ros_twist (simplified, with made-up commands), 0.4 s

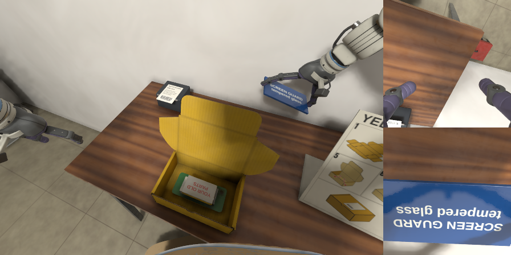R 481 -420 1038, 35 19 -92, 38 87 33, 126, tips 0 -89 137, 0 91 135. L 423 279 1039, 31 -9 -95, 24 97 -1, 80, tips 0 49 146, 0 -48 147. Base. Camera 95 -16 1405, 63 -12 -76, -19 -98 0

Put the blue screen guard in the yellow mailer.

right_twist: {linear: {x: 0.064, y: 0.227, z: 0.136}, angular: {x: 0.10, y: -0.23, z: 0.18}}
right_gripper: {position: 0.126}
right_thumb: {thumb_x: 0.000, thumb_y: -0.003, thumb_z: -0.001}
right_index: {index_x: 0.000, index_y: -0.003, index_z: 0.001}
left_twist: {linear: {x: 0.000, y: 0.001, z: 0.000}, angular: {x: 0.00, y: 0.00, z: 0.00}}
left_gripper: {position: 0.080}
left_thumb: {thumb_x: 0.000, thumb_y: 0.000, thumb_z: 0.000}
left_index: {index_x: 0.000, index_y: 0.000, index_z: 0.000}
cmd_vel: {linear: {x: 0.000, y: 0.000}, angular: {z: 0.000}}
